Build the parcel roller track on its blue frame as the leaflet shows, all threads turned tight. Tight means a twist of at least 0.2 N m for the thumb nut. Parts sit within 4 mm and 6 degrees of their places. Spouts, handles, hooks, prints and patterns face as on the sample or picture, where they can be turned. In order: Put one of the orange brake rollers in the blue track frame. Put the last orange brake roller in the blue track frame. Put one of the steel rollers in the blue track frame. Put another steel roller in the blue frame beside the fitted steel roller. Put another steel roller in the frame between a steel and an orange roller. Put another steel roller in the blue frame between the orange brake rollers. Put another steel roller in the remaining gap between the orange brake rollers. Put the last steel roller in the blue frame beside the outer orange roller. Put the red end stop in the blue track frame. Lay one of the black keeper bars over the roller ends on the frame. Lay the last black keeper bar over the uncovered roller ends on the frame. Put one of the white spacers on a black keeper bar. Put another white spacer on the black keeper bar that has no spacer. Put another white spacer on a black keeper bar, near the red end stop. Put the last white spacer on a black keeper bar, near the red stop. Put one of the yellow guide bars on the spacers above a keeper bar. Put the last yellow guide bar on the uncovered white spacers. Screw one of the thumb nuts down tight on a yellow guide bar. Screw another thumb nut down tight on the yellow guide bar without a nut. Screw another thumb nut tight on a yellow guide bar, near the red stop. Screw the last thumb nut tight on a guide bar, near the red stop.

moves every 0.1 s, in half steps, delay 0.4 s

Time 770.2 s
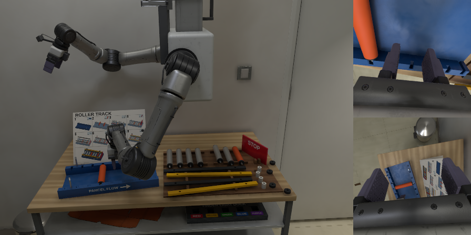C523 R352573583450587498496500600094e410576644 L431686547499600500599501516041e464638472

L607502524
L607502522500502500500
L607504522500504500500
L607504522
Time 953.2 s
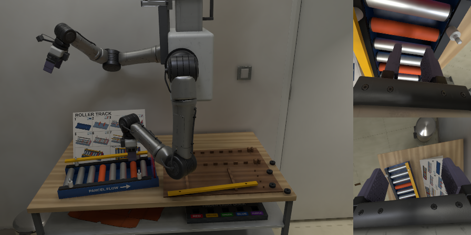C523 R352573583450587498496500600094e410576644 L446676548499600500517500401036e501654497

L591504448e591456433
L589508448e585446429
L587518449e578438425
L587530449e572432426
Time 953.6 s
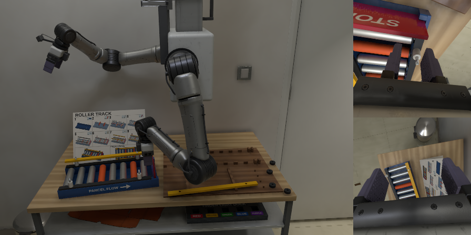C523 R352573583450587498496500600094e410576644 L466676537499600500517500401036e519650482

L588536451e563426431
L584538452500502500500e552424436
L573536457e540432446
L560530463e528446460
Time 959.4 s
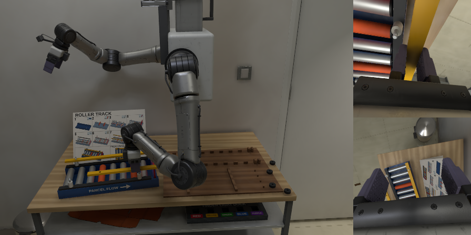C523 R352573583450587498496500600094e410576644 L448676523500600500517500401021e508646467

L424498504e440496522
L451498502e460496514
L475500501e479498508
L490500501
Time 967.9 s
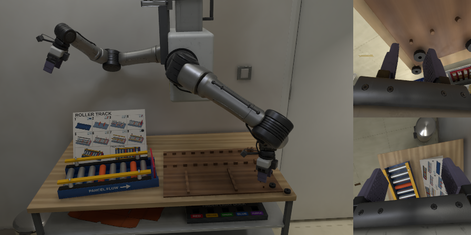C523 R352573583450587498496500600094e410576644 L598692524500600500557500582044e575600459

L500502500
hold
hold
hold
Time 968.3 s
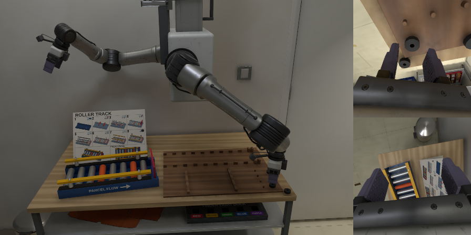C523 R352573583450587498496500600094e410576644 L606693524500600500541500591044e574605461

L500512500e490518503
L500524500e483532505
L498534501e486530510
L501534502e494522514
L502528501
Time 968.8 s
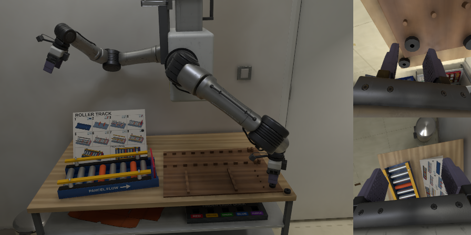C523 R352573583450587498496500600094e410576644 L606693524500600500540500592044e573606461

L500520500
L498510501
hold
hold
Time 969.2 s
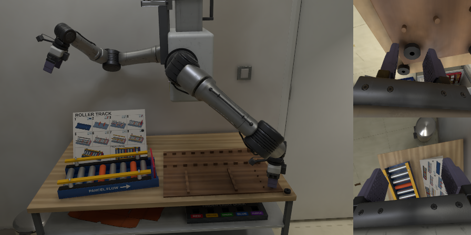C523 R352573583450587498496500600094e410576644 L606700524500600500540500592044e571611463

L500500500500500500480
hold
L500502500
hold
hold
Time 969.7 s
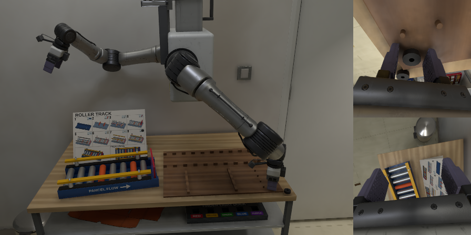C523 R352573583450587498496500600094e410576644 L606702524500600500540500592044e570613464

hold
hold
hold
L500480500500498500500
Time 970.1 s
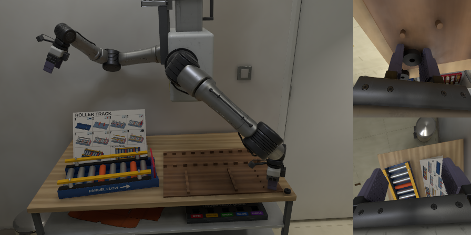C523 R352573583450587498496500600094e410576644 L606703524500600500540500592029e570613464

L500460500500492500500
L496442499500482500500e494484475
L485434500500472500500e489486470
L458448506500468500500e490486472
L431470512500466500500e480500475
L406484515499466502500e468516478
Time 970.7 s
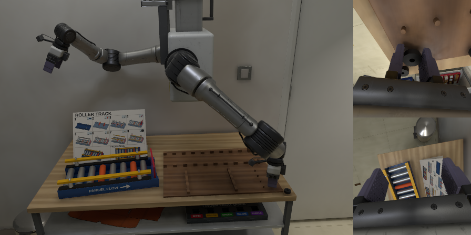C523 R352573583450587498496500600094e410576644 L606698524501600500537500593029e571611462

L395488519499466502500e470518482
L393490519500468500500
L391490518500468500500
L391490518501466502500
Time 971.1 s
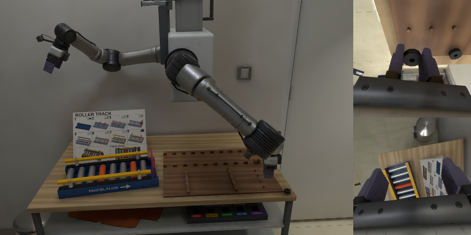C523 R352573583450587498496500600094e410576644 L597687525501600500516500599029e568609456

L391490520501466502500e484520501
L391490520500466500500e481526508
L391490518500468500500e485528513
L393488519500468500500e487530520
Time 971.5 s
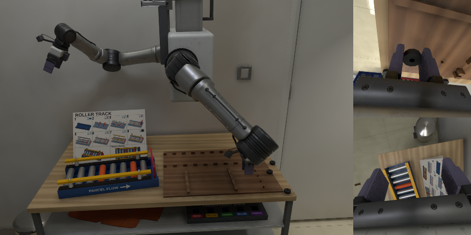C523 R352573583450587498496500600094e410576644 L574685529500600500491500600029e562612453

L393488517500466500500e487536527
L391490520501466502500
L391490520499468502500
L391488520498468501500
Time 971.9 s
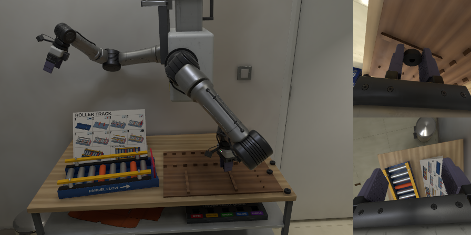C523 R352573583450587498496500600094e410576644 L550683533500600500466500594029e559617454

L391490518500466500500
L391490518500466500500
L391488518500468500500
L391488520500468500500
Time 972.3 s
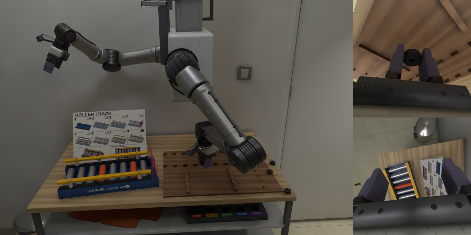C523 R352573583450587498496500600094e410576644 L527680537500600500443500582029e556625462

L391490518501466502500e449552574
L393492517499466502500e438550573
L393492517498468501500e433546576
L391494520500468500500e430540579
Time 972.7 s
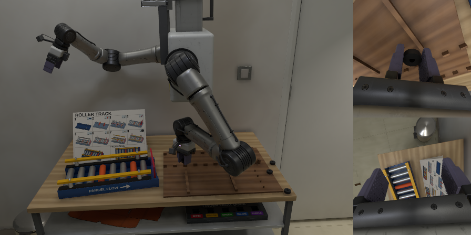C523 R352573583450587498496500600094e410576644 L503678541501600500425500566029e551637476

L391494520500466500500e427532576
L391496518500466500500e422526573
L391498518501468502500e419520570
L391500518501468502500e418514566
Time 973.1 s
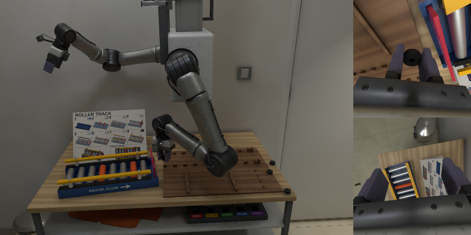C523 R352573583450587498496500600094e410576644 L479676545500600500411500545029e539648492

L391500518501466502500e414506563
L391498518498466501500e411500560
L391498520498468501500e409496552
L391500520501468502500e405490539
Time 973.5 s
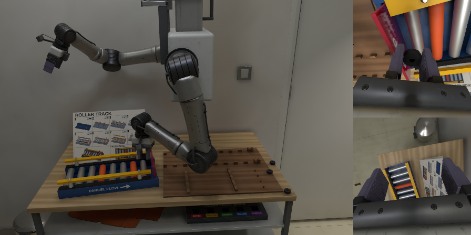C523 R352573583450587498496500600094e410576644 L455675549501600500402501521029e522654509

L391500518501466502500e405484532
L391498518501466502500e398480514
L391500520501468502500e391476497
L390500516501468502500e391470493
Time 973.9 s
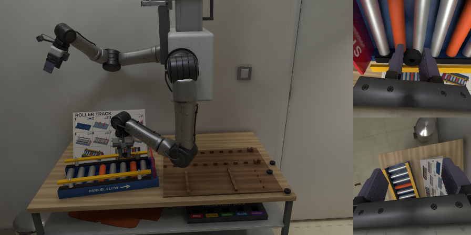C523 R352573583450587498496500600094e410576644 L432675553501600500400501496029e502654522

L390500516500466500500e397462504
L391500518500466500500e404452520
L393500517501466502500e411444531
L400498515501466502500e420442532
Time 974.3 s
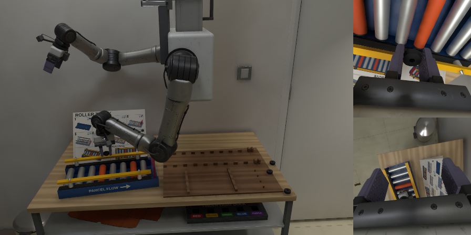C523 R352573583450587498496500600094e410576644 L408675558500600500404500472029e480650525

L414500513499468502500e429442527
L440500509499474502500
L466500504501480502500
L487504500501486502500
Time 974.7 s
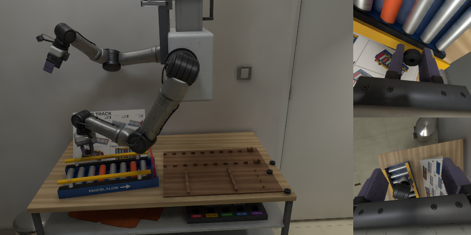C523 R352573583450587498496500600094e410576644 L384675562501600500414501448029e458639529

L496502499
hold
hold
hold
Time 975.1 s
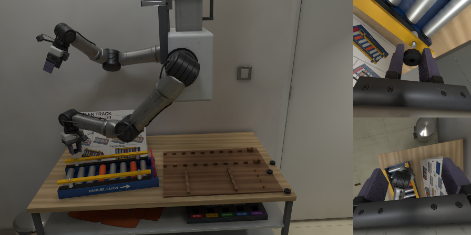C523 R352573583450587498496500600094e410576644 L370674564500600500427500432029e446629534

hold
L501512498499500498500
L501524498
L499528498
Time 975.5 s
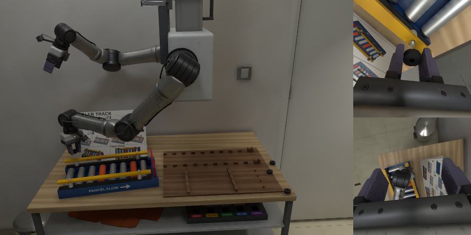C523 R352573583450587498496500600094e410576644 L370675564500600500428500430029e446629534

L500526500
L500522500
L500516500
L502514499
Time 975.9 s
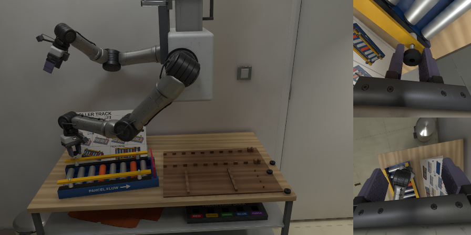C523 R352573583450587498496500600094e410576644 L370677564501600500429500430029e446629534

hold
hold
L502500499500544500500
L501500498500588500500
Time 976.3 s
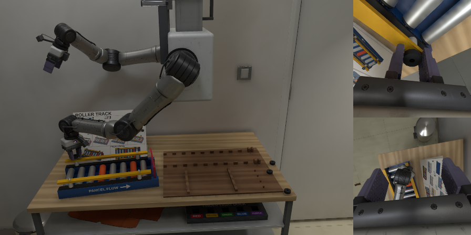C523 R352573583450587498496500600094e410576644 L370682564500600500428500430029e446628534

L501500498500604500500
L501500498500606500500
L501500498500606500500e487498470
L501500498500608500500
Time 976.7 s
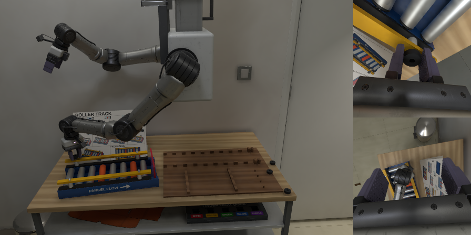C523 R352573583450587498496500600094e410576644 L370682564500600500420500439028e445628534

L499500498500608500500
L499500498500606500500
L499500498501606502500
L500500500501606502500
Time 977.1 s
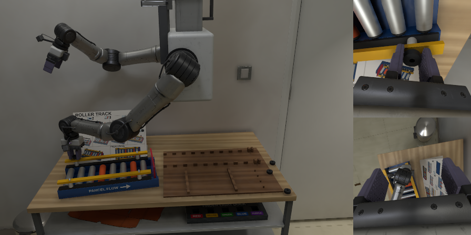C523 R352573583450587498496500600094e410576644 L370682564500600500403500523028e443628528

L500500500500606500500
L500500500500608500500
L500500500500606500500
L500500500500606500500e484488475
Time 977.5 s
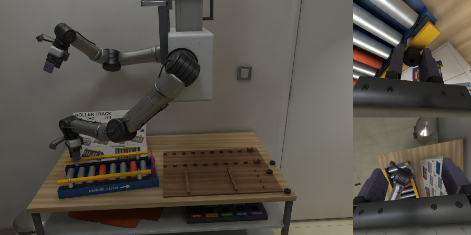C523 R352573583450587498496500600094e410576644 L370682564500600500448500585028e440627524

L500500500500606500500
L502500499500604500500
L502500499500606500500
L502500499500606500500
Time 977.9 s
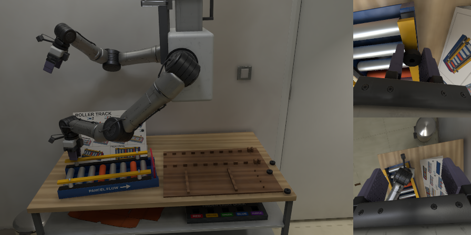C523 R352573583450587498496500600094e410576644 L370682564500600500525500597028e438625520

L502500499500606500500
L502500499500606500500
L502500499500606500500
L502500499500604500500
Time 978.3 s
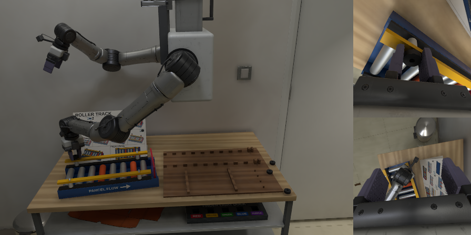C523 R352573583450587498496500600094e410576644 L370682564500600500586500550028e435623516

L502500499500604500500
L502500499500606500500
L502500499500606500500
L502500499500606500500
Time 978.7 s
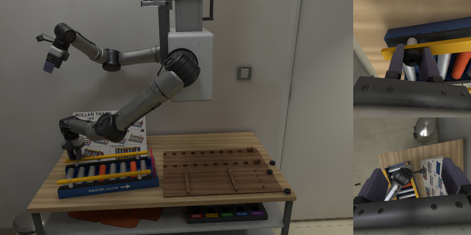C523 R352573583450587498496500600094e410576644 L370682564500600500597500474028e432620514

L502500499500606500500
L502500499500606500500
L502500499500606500500
L502500499500598500510
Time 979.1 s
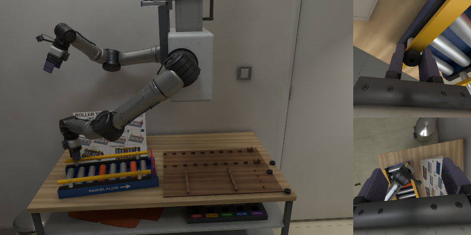C523 R352573583450587498496500600094e410576644 L370682564500600500550500413028e430617512

L502500499500562500509
hold
hold
L498500501500492500500
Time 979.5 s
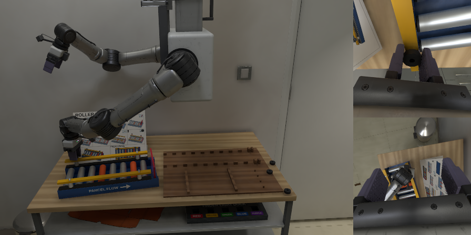C523 R352573583450587498496500600094e410576644 L370683564500600500474500403028e428615511

L498500501500456500500e501498502
L500500500500416500500
L500500500500398500500
L500500500500396500500
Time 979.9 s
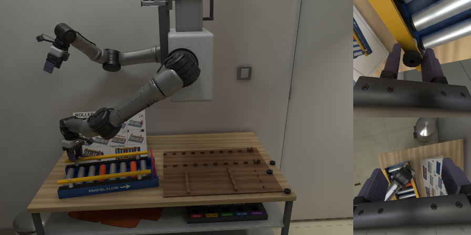C523 R352573583450587498496500600094e410576644 L370683564500600500457500410037e428614510

L500500500500396500500
L500500500500394500500
L501500502500394500500
L501500502500396500500
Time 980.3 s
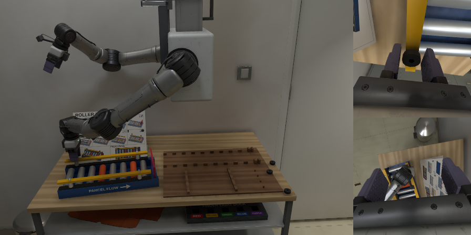C523 R352573583450587498496500600094e410576644 L370683564500600500507500400037e428615511

L500500500500394500500
L499500498500394500500
L500500500500394500500
L500500500500394500500e507508508
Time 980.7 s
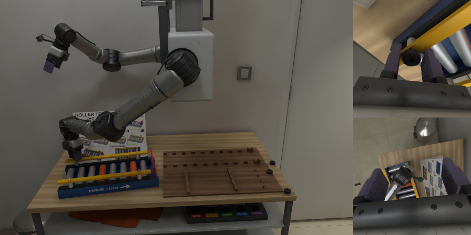C523 R352573583450587498496500600094e410576644 L370682564500600501582500442037e431618512

L500500500500394500500
L500500500499396498500
L501500502499396498500
L500500500500394500500
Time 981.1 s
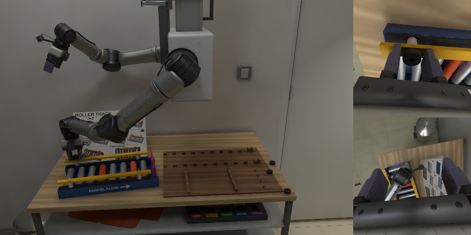C523 R352573583450587498496500600094e410576644 L370682564500600501598500518037e434621514

L500502500500394500500
L500500500500394500500
L500500500498396501500
L500500500498394501500
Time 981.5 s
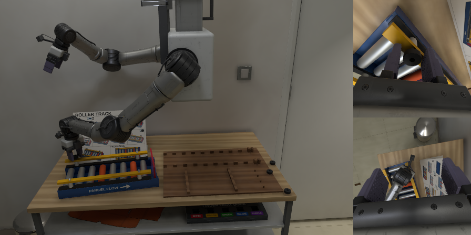C523 R352573583450587498496500600094e410576644 L370682564500600500557500582037e436623517

L500500500500394500500
L500500500500396500500
L500500500500396500500e508506514
L500500500500394500500
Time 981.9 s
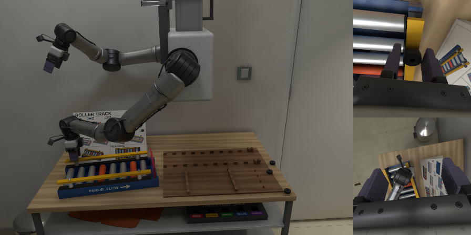C523 R352573583450587498496500600094e410576644 L370682564500600500491500600037e439626521

L500500500500394500500
L500500500500394500500
L501500502500396500500
L500500500498396501486
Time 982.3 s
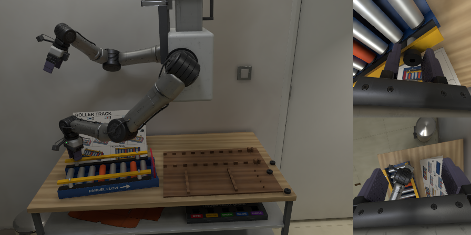C523 R352573583450587498496500600094e410576644 L370683564500600500417500556037e441627525

L500500500498394501500
L500500500500402500500
L500500500500438500500
hold
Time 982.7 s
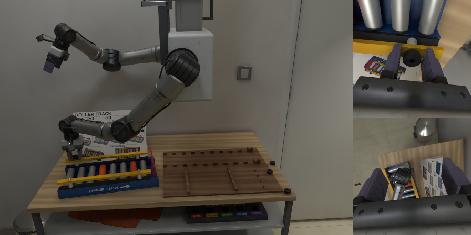C523 R352573583450587498496500600094e410576644 L370682564500600500402500480037e444628530

L500500500
hold
L500500500500500500496
hold
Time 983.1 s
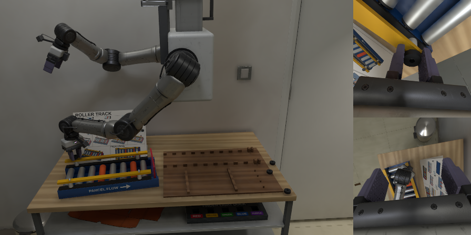C523 R352573583450587498496500600094e410576644 L370682564501600500428500430027e445628535

hold
L500500500500544500500e495502483
L500500500500588500500
L500500500500604500500
L500500500500606500500
L500500500500606500500
L500500500500606500500
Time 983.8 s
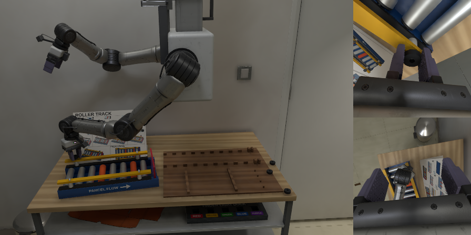C523 R352573583450587498496500600094e410576644 L370682564501600500420500440027e445628533

L500500500500606500500e488496472
L502500499500606500500
L502500499500604500500
L502500499500604500500
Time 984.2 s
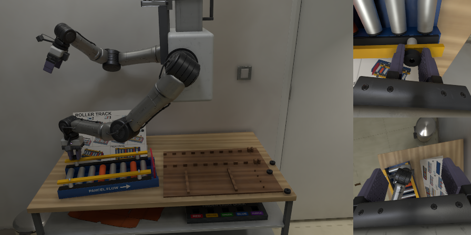C523 R352573583450587498496500600094e410576644 L370683564500600499401500514027e443628529

L502500499500606500500
L502500499502606499500
L502500499502606499500
L502500499500606500500
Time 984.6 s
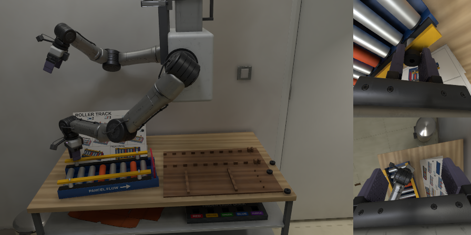C523 R352573583450587498496500600094e410576644 L369683564500600499440500580027e440627523

L502500499500606500500
L502500499500604500500e485486479
L503500497500604500500
L501500498500606500500
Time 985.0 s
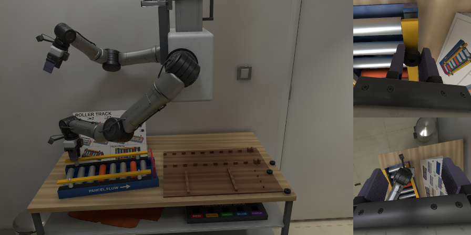C523 R352573583450587498496500600094e410576644 L369683564500600500515500599027e438625520

L501500498500606500500
L501500498500604500500
L501500498500604500500
L501500498500606500500
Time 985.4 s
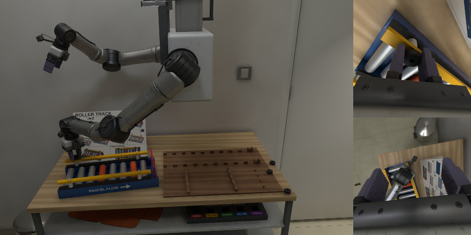C523 R352573583450587498496500600094e410576644 L369683564499600500581501559027e435623516

L501500498500606500500
L501500498500606500500
L501500498500606500500
L499500498500606500500
